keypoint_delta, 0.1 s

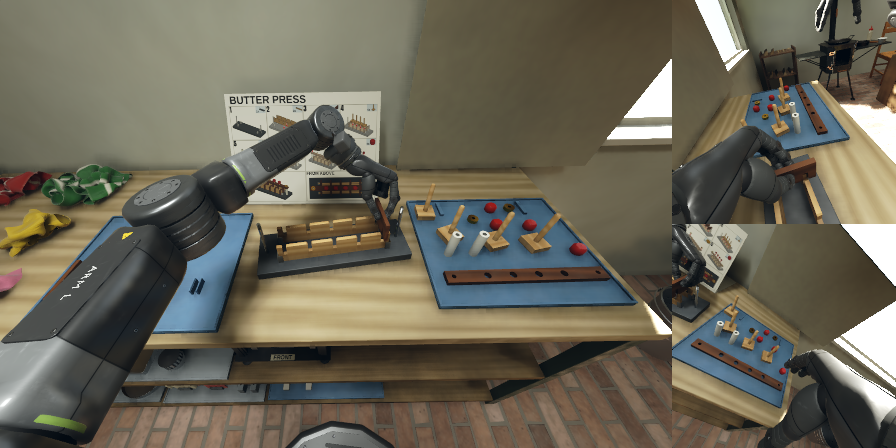R 460 237 170, 0 100 0, 10 0 100, 96, tips 15 -12 123, 21 106 124, 4 106 125, -13 107 122, -28 104 102. L 98 388 408, 13 90 -43, -98 4 -20, 3, tips 15 -37 124, 23 -54 125, 6 -55 125, -10 -43 56, -22 -42 51. Base. Head 6 37. Camera 496, -1 72 70, 100 2 0

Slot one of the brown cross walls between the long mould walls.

R500500500500500500500500500 L500503500504500501496501499t502485495i498509496m500507496r500500500l500500500 B500500500
